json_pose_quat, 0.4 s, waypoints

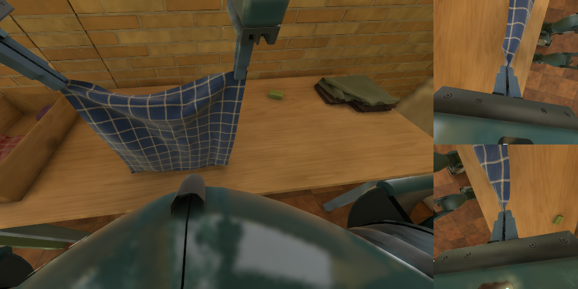R 377 -93 362, 17 0 -99, 99 0 17, 2. L 382 234 364, 16 -34 -93, -98 1 -18, 2. Base. Head -8 52. Camera 104 -10 493, 61 -9 -79, -14 -99 0
{"right": {"position": [0.377, -0.093, 0.362], "rotation": [0.061, 0.706, 0.703, 0.061], "gripper": 0.002}, "left": {"position": [0.382, 0.234, 0.364], "rotation": [0.061, 0.681, -0.707, 0.183], "gripper": 0.002}, "base": [0.000, 0.000, 0.000], "head": [-0.140, 0.908]}

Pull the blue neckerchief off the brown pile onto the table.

{"right": {"gripper": 0.000}, "left": {"gripper": 0.006}}
